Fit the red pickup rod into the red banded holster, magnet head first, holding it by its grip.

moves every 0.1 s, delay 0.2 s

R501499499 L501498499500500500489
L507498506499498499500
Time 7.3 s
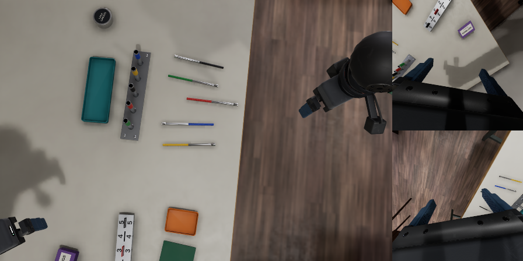C580 R570683299500600500412500453110e691644268 L416680229500600500412500453110e392641106

L516499516498496499479
L525500527496494498500
R501499500 L533501535494491497489e513491555
L537502538493490496500e516492559
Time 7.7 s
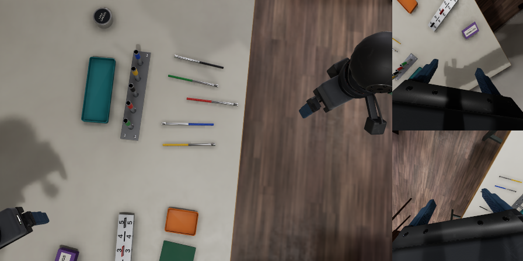C580 R570683298500600500412500453110e691644268 L422680236502600496414500449089e394640115

L538502540494489495489e518496559
L537505539494489495500e520500557
L537506538494489495490e522503558
R500498498 L537508538494489494500e523506555
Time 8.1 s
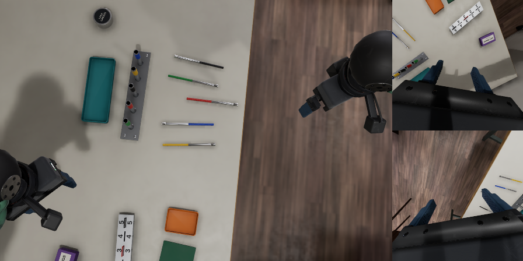C580 R570683299500600500412500453110e692644268 L437682254511599487424500435067e401637138

L536511538495488494489e524509554
L535513538495488493500e525513552
L536515538495488492500e526516550
L535516537495488493500e527518547
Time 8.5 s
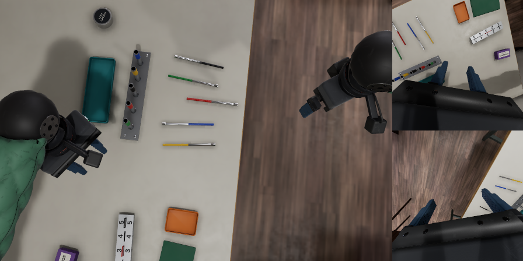C580 R570683299500600500411500453110e692644268 L453687272523595481437500423046e410639159

L534519537495487492500e527522544
L534521536496487491500e527525542
L532524534496487491500e527527539
L532527534497486491500
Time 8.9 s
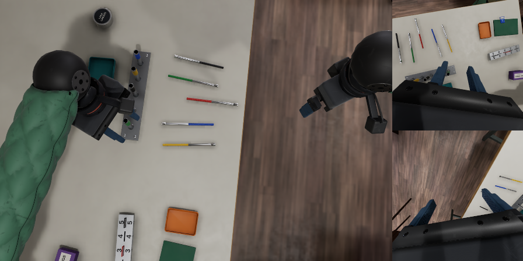C580 R570683299500600500412500453110e692644268 L469696289538590479452500412046e420646176

L531529534497486491500
L529531532497486490500
L528535530498486490500e525538528
L524532526499488491500e523533522
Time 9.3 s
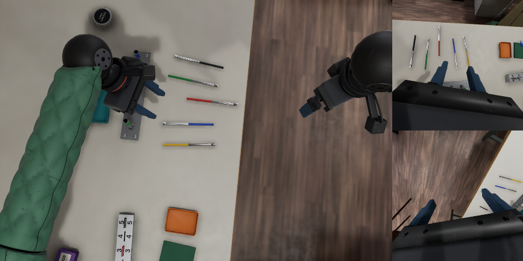C580 R570683299500600500412500453110e692644268 L483709305554582483472499404046e429658188

L517525519500490493500e518527517
L510518511500493495500
L505509505500496497500
L503504502
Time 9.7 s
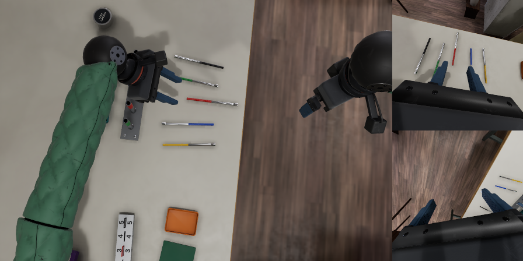C580 R570683299500600500412500453110e691644268 L491721314565575490486499401046e434668194

hold
hold
hold
hold
hold
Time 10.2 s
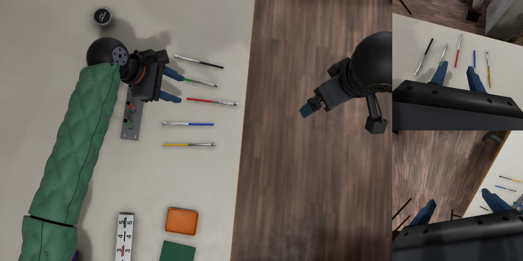C580 R570683299500600500411500453110e692644268 L492723315566575491488500401046e435670194

L499497497
L499497496
L499497497
hold
hold
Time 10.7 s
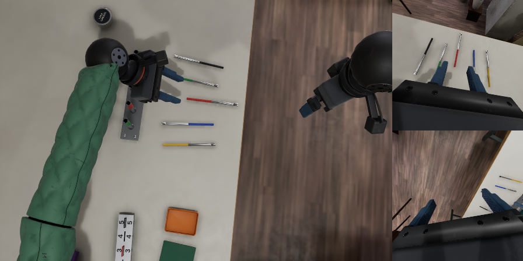C580 R570683299500600500412500453110e691644268 L491722315566575492488500401046e434669193

L501500499500500499478
L509505498
L518512497
L520521497501500500500
L516528498
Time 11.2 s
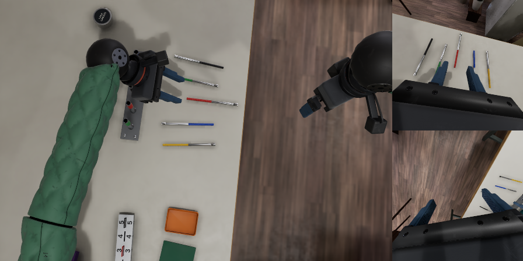C580 R570683299500600500412500453110e691644268 L494724315567574491488500401025e435672194

L510529498e513519509
L505523498
L501514498
L500508498
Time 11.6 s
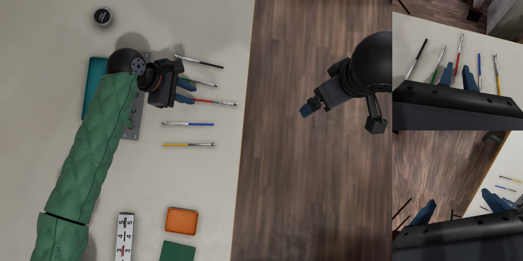C580 R570683299500600500412500453110e691644268 L500736314567574492488500401024e437677195

hold
hold
hold
hold
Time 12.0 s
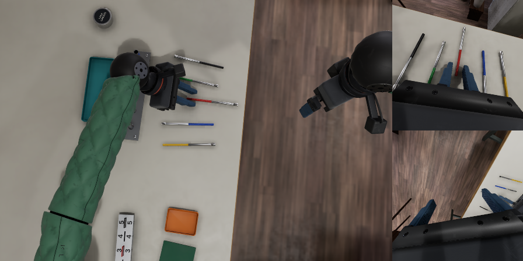C580 R570683299500600500411500453110e692644268 L500740314567574492488500401024e437679195

L500499498
L499500498
L499501498
L499502498
L500498498
hold
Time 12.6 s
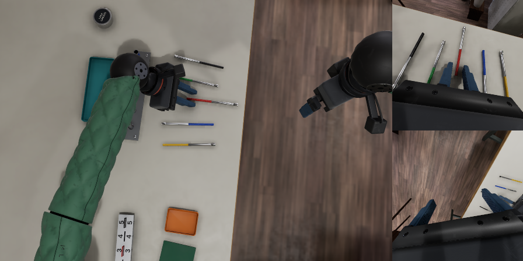C580 R570683299500600500412500453110e691644268 L500740314567574492488500401024e437679195

hold
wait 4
L499498499500500500476
hold
hold
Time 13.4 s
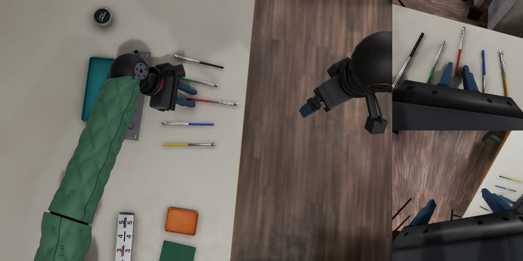C580 R570683299500600500412500453110e691644268 L500740314567574492488500401024e437679195

hold
L500498498
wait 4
L500498499
L501498499
hold
hold
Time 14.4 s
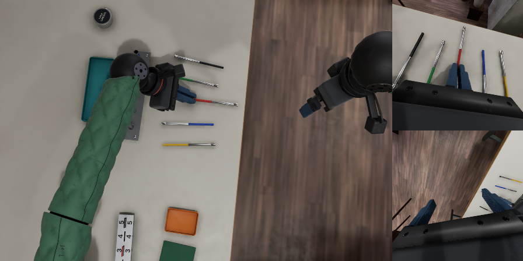C580 R570683299500600500412500453110e691644268 L500740314567574492488500401005e437679195

hold
L498483498501500503500
L497466498501499507500
L494453498502500512500e504462506
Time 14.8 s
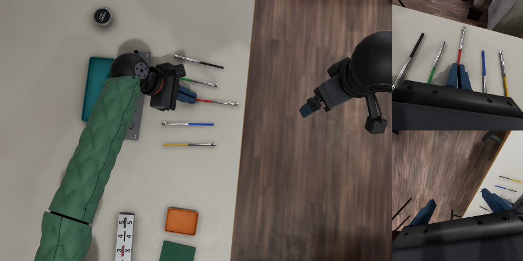C580 R570683299500600500412500453110e691644268 L500738314565575492488500401005e436678195

L491452497502500516500e507455505
L486450497503500519500e509452506
L484456497502500519500
L481458497502500519500
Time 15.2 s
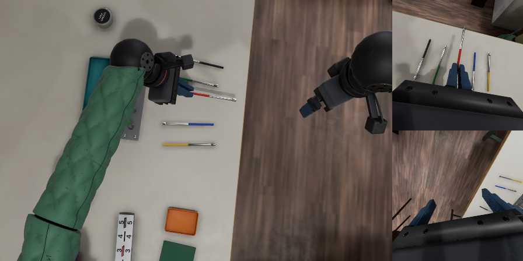C580 R570683299500600500412500453110e692644268 L497718313547588495488501401005e435657194

L480463496502500518500
L478466495503500519500e512466502
L478470494502500519500e514467502
L477472495502500519500e515470502
